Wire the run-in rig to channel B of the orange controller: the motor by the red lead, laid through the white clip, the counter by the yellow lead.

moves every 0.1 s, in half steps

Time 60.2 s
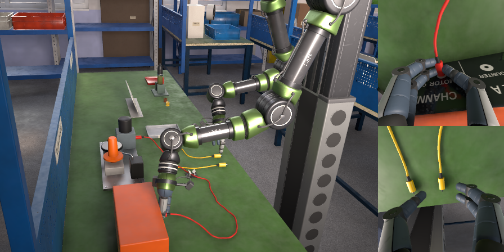C524 R539680599505600502480499598058t500462646i512537647m488537647e612597633 L485680479492600499496499400008t500510642i512483644m488488647e571601512

hold
hold
hold
R500506503t500504500i500496500m500496500 Lt500479488i500515494m500524488
R500512503t500505500i500495500m500495500 L501496504t500492497i500505499m500509497
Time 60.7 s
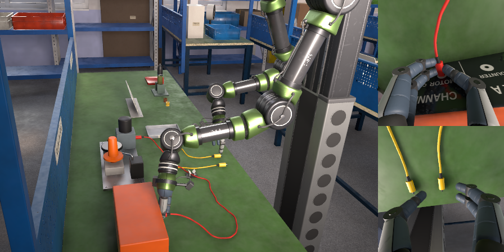C524 R539680600505600502480499598055t500463646i512536647m488536647e612597633 L485680479492600500495500400008t500511642i512483644m488488647e571601513

R498526504t500505500i500495500m500495500 L501488504t500501500i500499500m500499500
R496536505t500505500i500495500m500495500 L503478505t500502500i500498500m500498500
R496542505t500506500i500494500m500495500 L509460506t500502500i500496500m500496500
R497544507t500506500i500494500m500494500 L519444506t500503499i500495500m500496499
R498540504t500506500i500494500m500494500 L543430511503502498500t500516501i500486501m500483499
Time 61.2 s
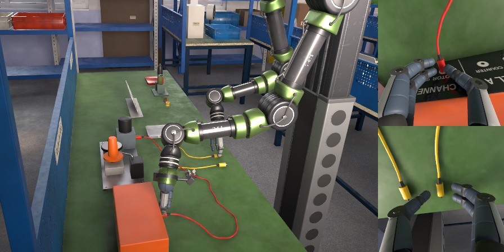C524 R538687600505600502480499598040t500471646i512528647m488529647e610599632 L486674480493600500494500400016t500515643i512479644m488484647e574602513

R500532503t500506500i500494500m500494500 L568426516508502497500t500525502i500479502m500477499
R503522500t500506500i500494500m500494500 L595426523510498497500t500521503i500483502m500480500
R503512500t500506500i500494500m500494500 L611434532513494498500i500491501
Rt500506500i500494500m500494500 L609448543514478500500i500499500
R503506500t500506500m500494500 L594464556514460500500t500502500
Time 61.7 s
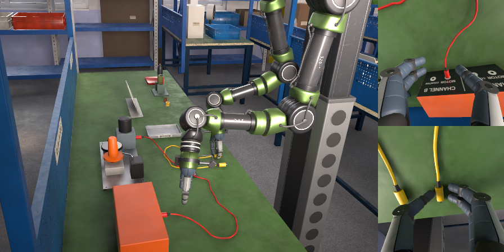C524 R538690601505600502480499598024t500479646i512522647m488520647e609599632 L504662485494600507499507400058t500537646i512462646m488463647e590606516

R503506500499500498500t500506500i500494500m500494500 L570480568513438501500i500501500
Rt500506500i500494500m500494500 L553494578513422501500
R501506502t500506500i500494500m500494500 L541502581516412501500
Rt500506500i500494500m500494500 L538506584519408506500
Rt500501499i500494499m500497499 L535508583524406513500
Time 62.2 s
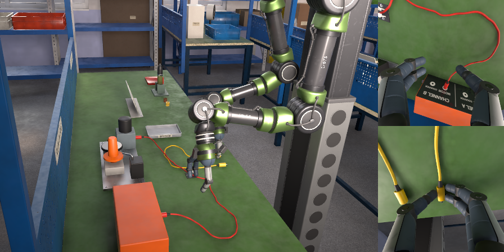C524 R538690600505600501480500598013t500485646i512516647m488514648e609599631 L513661500486598512548518414059t500538646i512463646m488463647e598606518

Rt500501499i500494499m500499499 L538508584524404517500
Ri500494500 L536508585524404520500
Rt500509497i500495498m500492497 L537508587519404520500
R503502500t500523490i500485494m500482493 L535508588514404520500
R502498499500498500500t500534480i500475488m500472487 L535508588509404516500
